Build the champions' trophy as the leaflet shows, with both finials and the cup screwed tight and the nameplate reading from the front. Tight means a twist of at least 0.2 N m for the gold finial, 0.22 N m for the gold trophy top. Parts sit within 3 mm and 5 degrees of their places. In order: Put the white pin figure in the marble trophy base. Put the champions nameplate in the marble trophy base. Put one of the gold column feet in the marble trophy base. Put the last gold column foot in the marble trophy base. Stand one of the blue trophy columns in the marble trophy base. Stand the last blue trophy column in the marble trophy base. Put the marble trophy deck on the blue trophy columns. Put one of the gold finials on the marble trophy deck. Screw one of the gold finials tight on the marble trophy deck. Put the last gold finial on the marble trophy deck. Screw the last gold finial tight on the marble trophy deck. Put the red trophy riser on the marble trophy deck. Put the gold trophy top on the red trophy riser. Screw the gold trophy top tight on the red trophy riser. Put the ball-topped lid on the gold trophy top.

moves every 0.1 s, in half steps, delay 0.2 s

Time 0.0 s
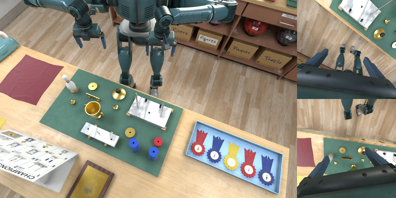C564 R430678416500600500600500495110e367635454 L515678404500600500400500505110e585634428

hold
L519498500500498500500
L546496501497496499500
L572494501496494500500
L588492500496492500500
L594492501494490499500
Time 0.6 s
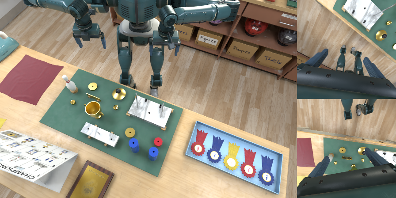C564 R430678416500600500600500495110e367635454 L522677404501600499400501503110e589635431

L594492501493488500500e560516563
L594490501493488500500e554514565
L594490501492488498500
L593492500492486498500
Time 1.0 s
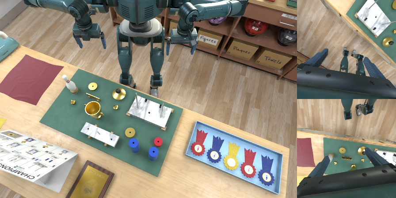C564 R430678416500600500600500495110e367635455 L542675403500600494400500495110e603639443

L593492500492486498500
L593492500492486498500
L594492501492486498500
L594492501493486497500
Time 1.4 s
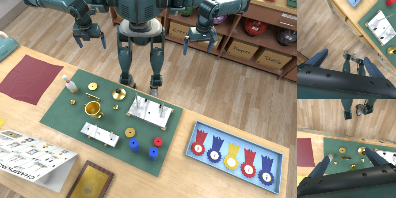C564 R430678416500600500600500495110e367635455 L560674403501599489401500486110e612645456

L594492501493488497500
L593492500493488497500
L593492500493490497500
L579492501496492498500
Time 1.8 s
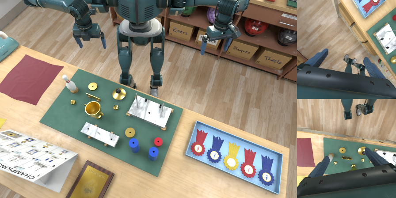C564 R430678416500600500600500495110e367635455 L583672403504598483403500475110e618650467

L560494501
L536498500499498498500
L514500500
hold
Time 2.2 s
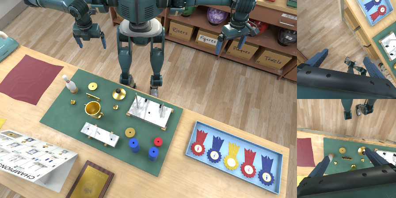C564 R430678416500600500600500495110e367635455 L598670403506598481404500471110e620654474

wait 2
B502502498
B504506495
B507511492
B509515489
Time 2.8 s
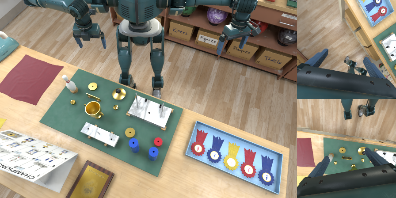C564 R430678416500600500600500495110e368635454 L599670403506598480404500471110e620654474

B512519486
B514523483
B517526481
B518528478
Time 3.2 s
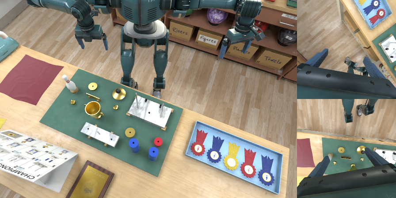C564 R433678414500600500600500492110e372635454 L601670395505598480404500474110e625654466

B520531476
B522533475
B523535474
B524536472
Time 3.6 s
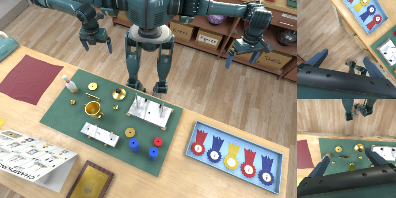C564 R439678409500600500599500485110e381635453 L606670379504598480402500480110e634654448

B524537471
B524537471
B524537472
B524537472
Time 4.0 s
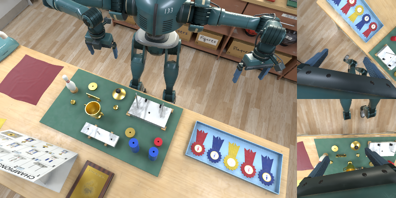C564 R447678402500600500597500477110e392635451 L610670359502598480401500488110e644654425

B524536473
B523534474
B521532475
B519530477
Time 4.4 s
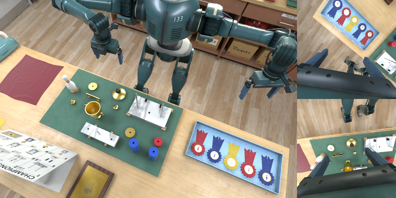C564 R453678396500600500595500470110e403635448 L613670340501598480400500496110e652654401

B517527480
B515524482
B513520484
B511516487
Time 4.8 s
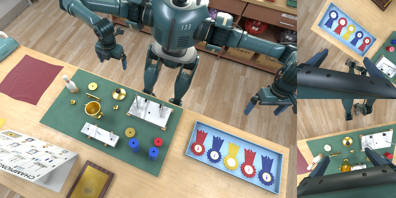C564 R458678389500600500593500463110e412635445 L614670321499598480400500503110e657654380

B508513491
B505509494
B503504497
hold
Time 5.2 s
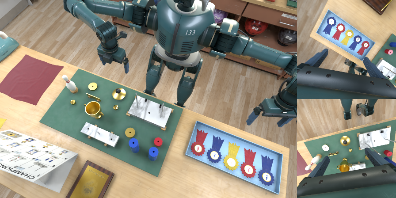C564 R461678384500600500591500459110e417635443 L613670310498598480400500507110e659654368

hold
hold
hold
hold
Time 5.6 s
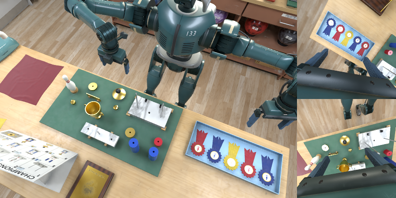C564 R461678384500600500591500458110e418635442 L613670308498598480400500508110e660654367

hold
R500502500 L500502500
R500510500e500510500 L500510500e500510500
R500524500e500524500 L500524500e500524500
R500530500e500532500 L500530500e500532500
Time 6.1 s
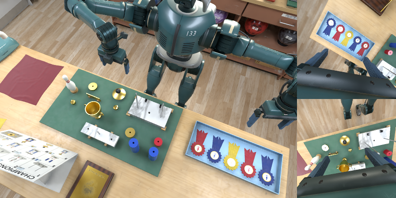C564 R462678384500600500591500458110e418635442 L613670308498598480400500508110e660654367

R500522500e500524500 L500524500e499524498
R500508500
hold
hold
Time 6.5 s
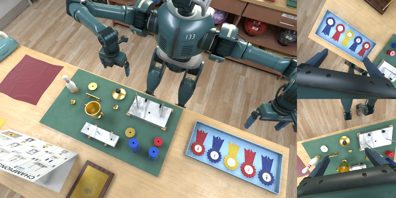C564 R462684384500600500591500458110e418640442 L613676308498598480400500508110e660660367

R500502500
hold
R491502501500502500460
R462506503500510500460
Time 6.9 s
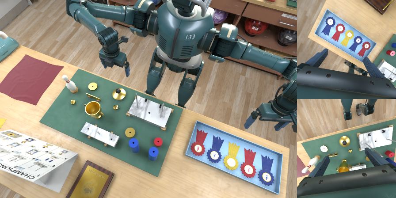C564 R462684384500600500591500458110e418641442 L613676308498598480400500508110e660660367

R431512504500520500460
R406518506500532500460
R393520507500542500460
R388520508500548500466
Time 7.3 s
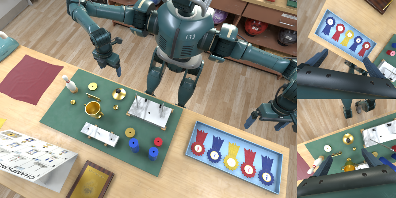C564 R454685384500600500588500452091e416644447 L613676308498598480400500508110e660660367

R390518507501550502500e494522539
R391518509501552502500e497516533
R393518507498554501500e499514527
R392518506498552501500
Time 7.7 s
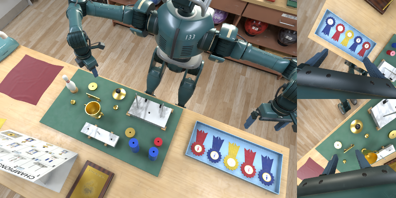C564 R428690387500600501562500422050e414650457 L613676308498598480400500508110e660660367

R390518507499550503500
R390518507501546502500
R396518505500540500500
R417514504498528501500
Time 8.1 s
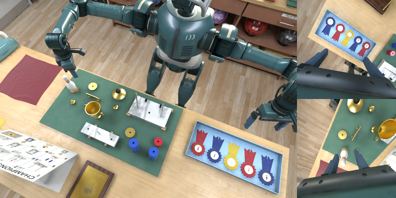C564 R404694389500600500528500404048e414653461 L613676308498598480400500508110e660660367

R440510503499516503500
R469504501
hold
hold
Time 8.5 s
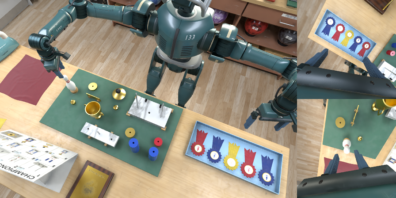C564 R389697391500600500511500401048e413654459 L613676308498598480400500508110e660660367

hold
R501524497500502500500
R501550497
R502562499
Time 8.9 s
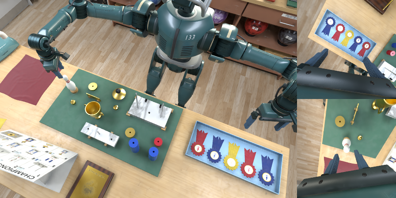C564 R388697390500600500510500401048e413654459 L613676308498598480400500508110e660660367

R502562499e500508507
R500554500
R500538500
R500522500
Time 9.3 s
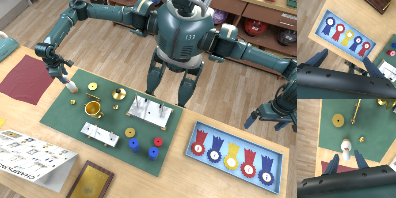C564 R388711390500600501510501400048e413657460 L613676308498598480400500508110e660660367

hold
hold
R500500500500500500460
R500500500500500500460
R500500500500500500460
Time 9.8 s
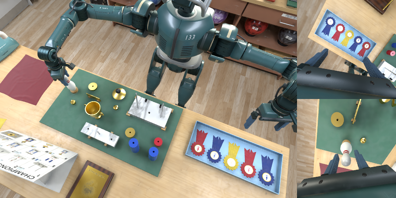C564 R388715390500600500510500400048e413658460 L613676308498598480400500508110e660660367

R500500500500500500463
hold
hold
hold
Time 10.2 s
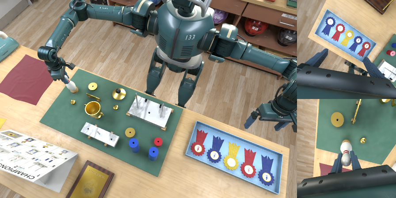C564 R388715390500600500510500400022e413658460 L613676308498598480400500508110e660660367

hold
R502472499
R504442495500502500500
R512426478500504500500
R523424461500506500500
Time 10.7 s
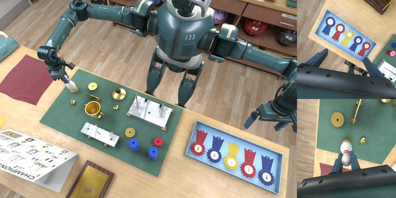C564 R388714390500600501510501400021e413658460 L613676308498598480400500508110e660660367

R533428441500510500500
R543434427500514500500
R546440420500516500500
R548442419500518500500e524458423
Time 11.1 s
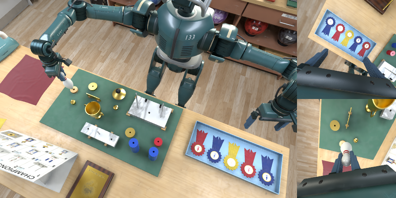C564 R391698384500600500506500400021e414652452 L613676308498598480400500508110e660660367

R553446420498520501500
R558450424498522501500
R570460431500522500500
R579470437500524500500
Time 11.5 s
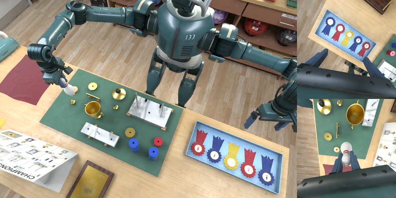C564 R402684364500600500491500400021e418644435 L613676308498598480400500508110e660660367

R589482447500524500500
R598490456500524500500
R602498463500526500500e529482467
R603500467500526500500
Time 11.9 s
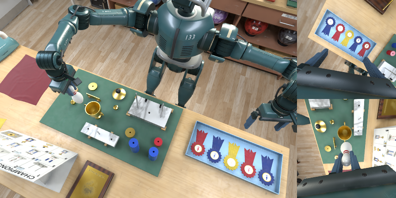C564 R419677350499600500473500404021e425639422 L613676308498598480400500508110e660660367

R603500467500526500500
R604500466499526498500
R605502468497526499500
R601506473500524500500
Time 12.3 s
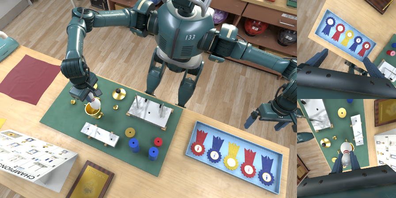C564 R441677342499600501455500411021e432636414 L613676308498598480400500508110e660660367

R600514481500524500500
R597524492500524500500
R594536508500522500500e522494483
R590548521499520498500e515494490
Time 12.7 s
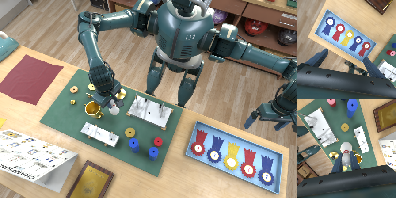C564 R463678336499600500439499421021e440634405 L613676308498598480400500508110e660660367

R584556534499520498500e507502493
R578562543500520500500
R573564543500518500500
R572564541500516500500
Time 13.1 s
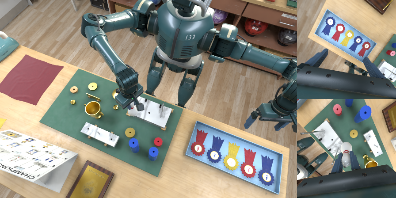C564 R482688339499600500427499431021e444634402 L613676308498598480400500508110e660660367

R562556536500512500500
R547542529502508499500
R527528516
R509516506499502498500
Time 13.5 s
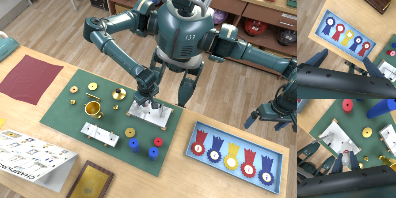C564 R498702348498600499420498440021e446635399 L613676308498598480400500508110e660660367

hold
R497502499500500500500
R499500498
hold
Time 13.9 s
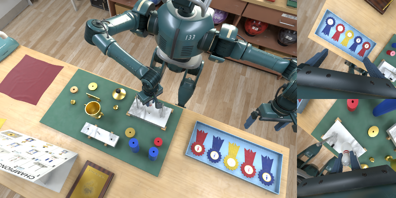C564 R501706350499600499419499442021e447637398 L613676308498598480400500508110e660660367

hold
R498502501
R496506500
R497510499
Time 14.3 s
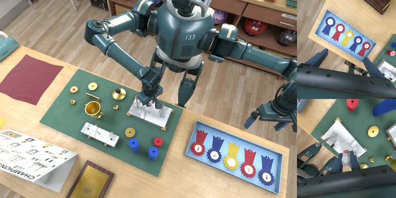C564 R501706350499600500419499442021e447637398 L613676308498598480400500508110e660660367

R500512500
R500514500
R500512500
R500512500
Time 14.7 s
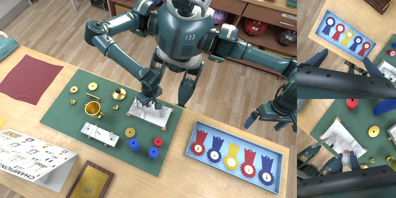C564 R501708350499600500419499442021e447638398 L613676308498598480400500508110e660660367

R500512500
hold
hold
hold
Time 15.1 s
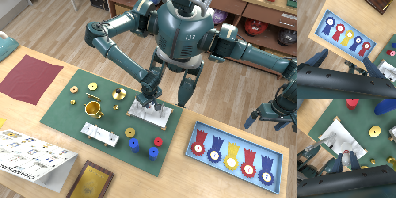C564 R501711350499600500419499442021e447639397 L613676308498598480400500508110e660660367

R500500500500500500519
hold
hold
hold
hold
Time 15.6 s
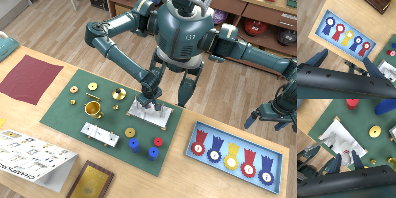C564 R501711350499600500419499442038e447639397 L613676308498598480400500508110e660660367

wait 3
R500470500
R498438501
R493430504e499464520
R484444513500502500500
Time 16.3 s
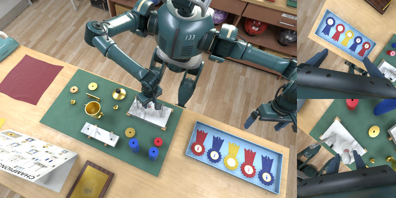C564 R501709350499600500419499442040e447638397 L613676308498598480400500508110e660660367

R460470526499510498500
R435498542499518498540
R416522554496526498540
R411534558493534497540
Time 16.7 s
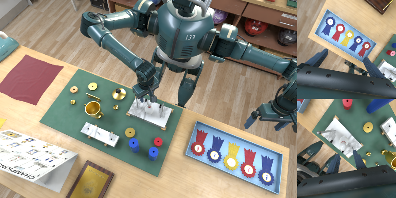C564 R495697354499600499416499446040e443632404 L614676308498598480400500508110e660660367

R410540556493540497540
R409542554493542497540e438524592
R406542546492542498540e447526594
R402540537492544498500e453534593
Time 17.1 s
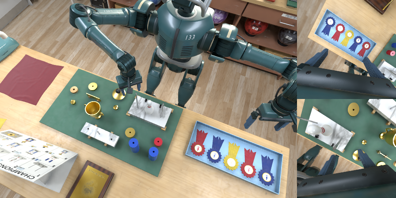C564 R476705367501600494405499470074e427636421 L613676308498598480400500508110e660660367

R398540526492546498500e463538586
R394542516493546500500
R393540507491542501500
R391540504492540503500
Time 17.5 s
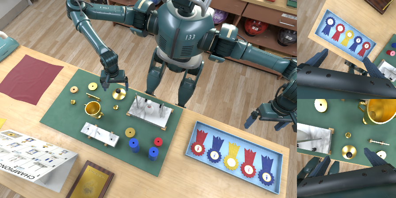C564 R455714374500599487400500503109e417643441 L613676308498598480400500508110e660660367

R391540501492536503500
R396538501495532503500
R413530502497524502500
R435524502497516502500
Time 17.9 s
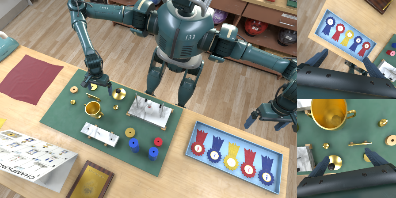C564 R431723376494598482405500531109e414652454 L613676308498598480400500508110e660660367

R464512500
R488504500
hold
hold
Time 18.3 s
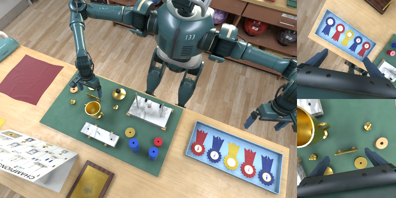C564 R420727376492598482409500541109e413656458 L613676308498598480400500508110e660660367

R502524499
R504546500499502498500
R503548501
R500538500
R500522500
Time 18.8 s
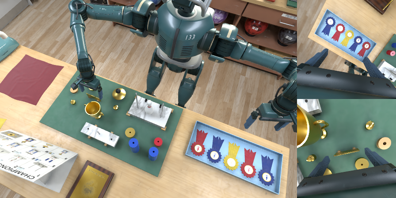C564 R420732376492598481409500541109e413657457 L613676308498598480400500508110e660660367

hold
hold
R500498500500500500460
R499498498500500500460
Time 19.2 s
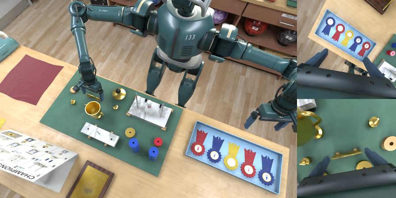C564 R420737376492598481409500541109e413658456 L613676308498598480400500508110e660660367

R499500498500500500460
R502500499500500500460
R500500500500500500460
R500500500500500500490
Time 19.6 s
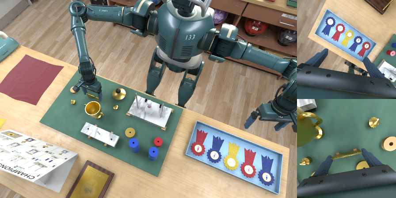C564 R420737376492598481409500541090e413658456 L613676308498598480400500508110e660660367

R500500500500500500490
R500500500500500500490
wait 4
R501472502
R506444501
R523432509
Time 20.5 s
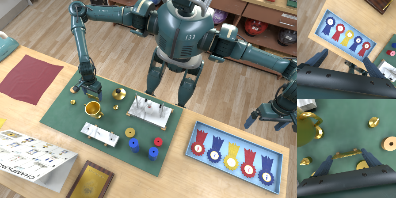C564 R420736376492598481409500541089e413658456 L613676308498598480400500508110e660660367

R545436518
R570444526
R587456532
R599470524
